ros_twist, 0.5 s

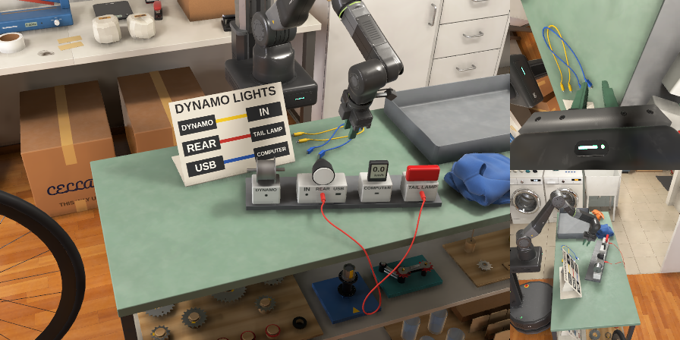R 566 50 130, -36 6 -93, 93 -3 -36, 26. Base. Camera 1861 -657 1041, -77 25 -59, 32 95 -1

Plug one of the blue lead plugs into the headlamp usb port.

twist: {linear: {x: -0.128, y: -0.060, z: -0.052}, angular: {x: -0.10, y: 0.19, z: 1.09}}
gripper: {position: 0.018}
cmd_vel: {linear: {x: 0.000, y: 0.000}, angular: {z: 0.000}}
